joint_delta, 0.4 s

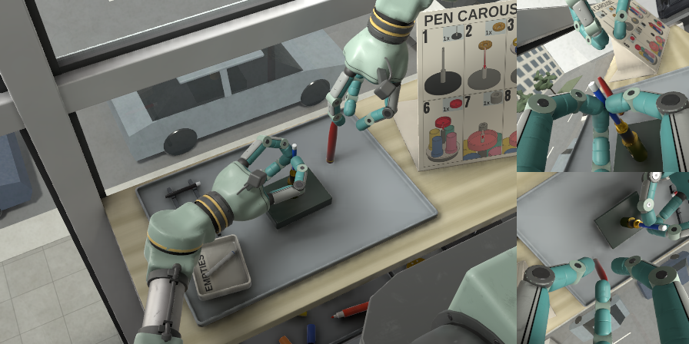R joints 88 31 -92 96 -111 87 -172, 516 -77 171, 0 27 -96, 86 49 14, 22, tips 0 -19 147, 16 10 147, -17 9 147. L joints 26 27 -37 85 -69 53 169, 524 18 119, 27 -96 0, -96 -27 1, 1, tips 0 12 132, 6 -5 133, -4 -5 133. Torso joints 452. Base. Camera -8 326 832, 57 -26 -78, -44 -90 -2

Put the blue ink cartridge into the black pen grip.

R531470447454522487503508t500496500i504502500m497502500 L499500499499497498500515t500480484i475515472m522515473 B500500500
